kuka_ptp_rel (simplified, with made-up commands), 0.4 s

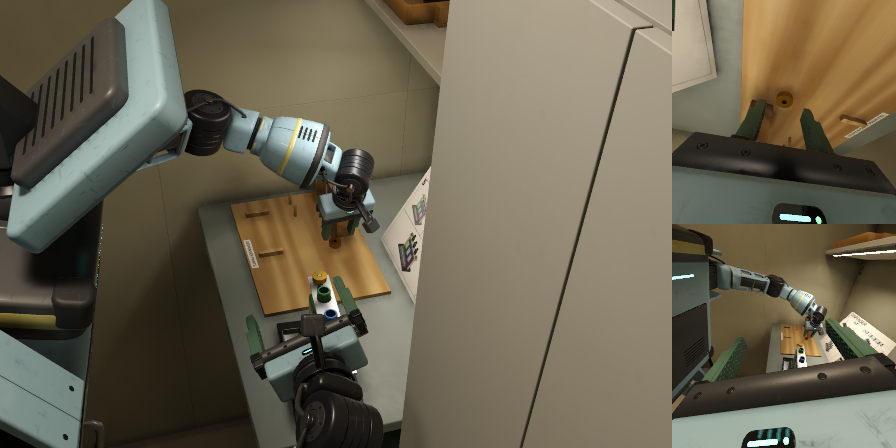R joints 50 36 -16 121 -62 66 -55, 370 -91 410, -8 99 -7, 94 10 34, 110. L joints 92 47 -101 63 -105 80 -58, 536 495 64, -8 33 -94, -98 -20 1, 49. Torso joints 495. Base. Camera 282 -795 1081, 15 78 -60, 98 -17 2

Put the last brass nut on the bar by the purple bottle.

L: PTP_REL {A1 -0.87, A2 -0.23, A3 -0.21, A4 -0.72, A5 -0.51, A6 -1.07, A7 0.23}
L: GRIP(42.1)
